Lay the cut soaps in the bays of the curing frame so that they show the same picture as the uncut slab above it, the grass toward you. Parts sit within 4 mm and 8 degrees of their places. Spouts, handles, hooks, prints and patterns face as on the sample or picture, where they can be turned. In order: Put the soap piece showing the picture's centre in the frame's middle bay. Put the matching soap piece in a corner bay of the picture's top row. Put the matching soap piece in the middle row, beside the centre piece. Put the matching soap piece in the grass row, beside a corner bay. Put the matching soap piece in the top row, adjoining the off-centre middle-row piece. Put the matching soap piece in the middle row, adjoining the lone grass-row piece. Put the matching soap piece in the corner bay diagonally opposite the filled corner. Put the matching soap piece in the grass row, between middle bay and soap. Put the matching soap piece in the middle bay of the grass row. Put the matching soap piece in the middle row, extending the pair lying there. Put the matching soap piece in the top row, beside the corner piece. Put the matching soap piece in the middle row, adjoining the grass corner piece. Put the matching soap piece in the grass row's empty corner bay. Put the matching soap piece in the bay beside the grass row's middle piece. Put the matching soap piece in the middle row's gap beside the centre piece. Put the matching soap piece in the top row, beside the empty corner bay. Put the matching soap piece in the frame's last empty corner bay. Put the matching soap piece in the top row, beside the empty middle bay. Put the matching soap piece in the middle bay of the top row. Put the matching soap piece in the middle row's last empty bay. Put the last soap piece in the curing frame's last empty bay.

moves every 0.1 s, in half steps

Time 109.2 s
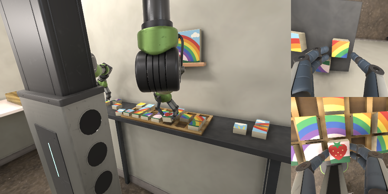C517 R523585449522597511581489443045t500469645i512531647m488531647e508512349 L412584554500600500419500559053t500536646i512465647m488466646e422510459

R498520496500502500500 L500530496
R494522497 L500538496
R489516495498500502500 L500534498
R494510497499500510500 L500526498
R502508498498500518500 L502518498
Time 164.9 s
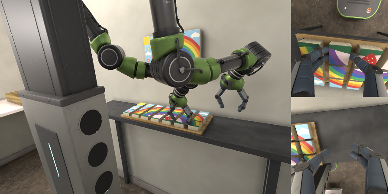C517 R589569422510598514582500443054t500464645i512535646m488535647e518514372 L537591439508600505418504557045t500531645i512469646m488469646e466503430

L500502500
hold
hold
hold
Lt500490498i500508498m500508498
Lt500497500i500503500m500503500
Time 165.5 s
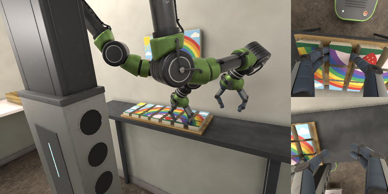C517 R589569422510598514582500443054t500464645i512535646m488535647e518514372 L537591439504600504418502557045t500532645i512470646m488469646e469501430

Lt500501500i500499500m500499500
Lt500502500i500497500m500498500
Lt500503500m500497500
hold
Li500497500
Li500496500m500497500
Lt500503500
Lt500504500i500495500m500496500
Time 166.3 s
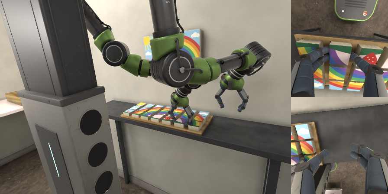C517 R589569422510598514582500443054t500464645i512535646m488535647e518514372 L537591439504600504418501557047t500533645i512469646m488468646e469501430

Li500495500
Li500494500m500496500
L498498500t500505500m500495500
L498472500i500493500
L496440500500500496500i500493501m500495501
L494414501504500482500t500504501i500497501m500498501
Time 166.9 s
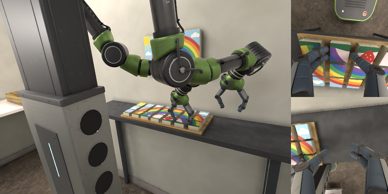C517 R590569422510599514582500443054t500464645i512535646m488535647e518514372 L537587439505600504418502557056t500536645i512464646m488464646e467502430

L488404501509500463500t500499500i500502500m500501500
L482400504514500451500t500498500m500503500
L467402509515500446500i500503500
L453410518517500448500
L433436532517500462500
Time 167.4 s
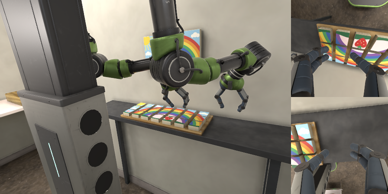C517 R589569422510598514582500443054t500464645i512535646m488535647e518514372 L533566440536593512422522558053t500536645i512466646m488466647e441512430

L418464544516498478500
L404486553513498493500
L397496558512498501500
L391498558511498507500
L391498558509496511500
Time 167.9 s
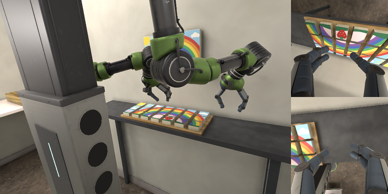C517 R589569422510598514582500443054t500464645i512535646m488535647e518514372 L514562452542588521423522560053t500536645i512466646m488466647e417514432

L391498558507496515500
L393498560506496518500
L393498560502496520500
L393500560500496522500
L393500558496498522500
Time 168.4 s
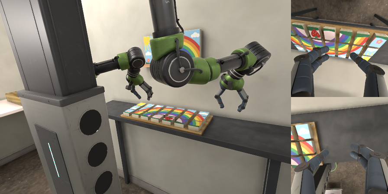C517 R589569422510598514582500443054t500464645i512535646m488535647e518514372 L490561465530592524420511559053t500536645i512466646m488466647e402512429

L397500556494498523500
L408498551492498521500
L424498543492498519500
L447498531490500517500
L464498519488500517500
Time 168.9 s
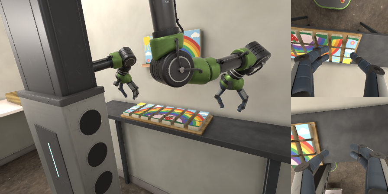C517 R589569422510598514582500443054t500464645i512535646m488535647e518514372 L471562476515597518418502558053t500536645i512466646m488466647e398511422

L481498510
hold
hold
hold
L498500498500500500500
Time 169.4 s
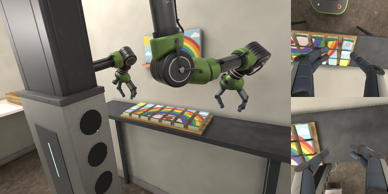C517 R589569422510598514582500443054t500464645i512535646m488535647e518514372 L469561477510598514418500557053t500536645i512466646m488466647e400511422

hold
hold
hold
hold
hold
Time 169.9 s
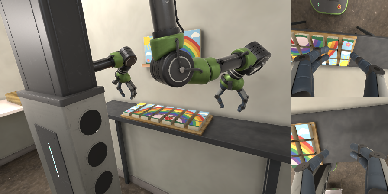C517 R589569422510599514582500443054t500464645i512535646m488535647e518514372 L469562477510598514418500557053t500536645i512466646m488466647e400511422

done
